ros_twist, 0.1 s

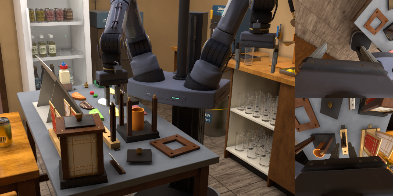R 517 -51 187, 0 -1 -100, 82 -57 1, 26. L 321 422 338, 0 0 -100, 0 -100 0, 110. Base. Camera 1488 630 584, -84 -46 -31, -48 88 1

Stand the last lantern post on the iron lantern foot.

right_twist: {linear: {x: 0.000, y: 0.000, z: 0.000}, angular: {x: 0.00, y: 0.00, z: 0.00}}
right_gripper: {position: 0.000}
left_twist: {linear: {x: 0.000, y: 0.000, z: 0.000}, angular: {x: 0.00, y: 0.00, z: 0.00}}
left_gripper: {position: 0.110}
cmd_vel: {linear: {x: 0.000, y: 0.000}, angular: {z: 0.00}}
